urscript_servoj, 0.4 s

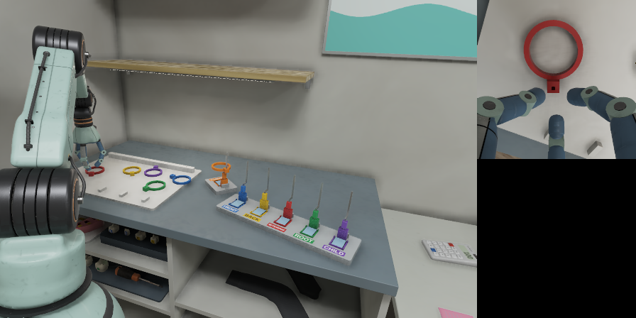R joints -39 36 79 -8 58 136, 439 361 56, 0 -2 -100, -5 -100 2, 28, tips 0 -22 147, 19 11 147, -19 11 146. Torso joints 236. Base. Camera -365 -470 487, 89 28 -35, 31 -95 4
servoj([-0.6798, 0.6341, 1.3760, -0.1382, 1.0186, 2.3705])
rq_move(205)
set_thumb([0.000, -0.022, 0.147])
set_index([0.019, 0.011, 0.147])
set_middle([-0.019, 0.011, 0.146])
set_torso([0.236])
set_base([0.000, 0.000, 0.0000])

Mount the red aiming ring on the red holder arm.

servoj([-0.6801, 0.6495, 1.3786, -0.1352, 0.9938, 2.3738])
set_middle([-0.019, 0.010, 0.147])
